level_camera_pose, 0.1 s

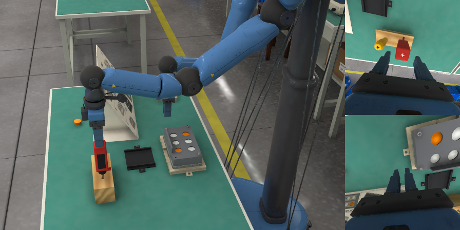R -14 979 1482, 0 100 0, 17 0 -98, 17. L -238 835 1114, 0 100 0, 20 0 -98, 64. Base. Camera 1089, 1 56 83, 100 -1 0
R497745621500600500517500402017 L441709529500600500520500402064 B500500500

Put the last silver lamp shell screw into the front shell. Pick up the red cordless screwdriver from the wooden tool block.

R497744633500600500514500401017
